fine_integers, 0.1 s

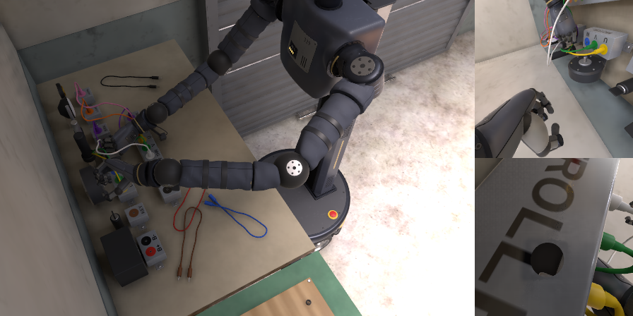R 770 -157 53, 80 -50 -33, 54 84 3, 0, tips 13 41 104, 18 61 108, 7 45 63, -10 43 56, -22 41 51. L 820 129 234, 91 5 -40, -6 100 0, 11, tips 17 -29 106, 17 -65 108, 6 -44 74, -10 -40 66, -21 -39 60. Base. Camera 751 811 1214, -26 -51 -82, -89 46 0
76986,-15707,5342,5660,18395,-3559,0,1333,4076,10410,1795,6089,10791,665,4469,6305,-1025,4326,5585,-2201,4130,5078,81950,12861,23404,-624,19862,363,1058,1699,-2888,10647,1744,-6535,10761,612,-4356,7415,-993,-4048,6605,-2144,-3922,5969,0,0,0

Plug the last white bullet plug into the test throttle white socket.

77035,-15568,2948,6495,18341,-3126,47,2167,6603,8327,2675,2602,8106,663,4473,6343,-1047,4266,5597,-2165,4129,5078,81880,12889,23309,-618,19879,374,1044,1694,-2868,10649,1719,-6538,10752,606,-4382,7369,-996,-4046,6609,-2070,-3918,5935,5,0,0
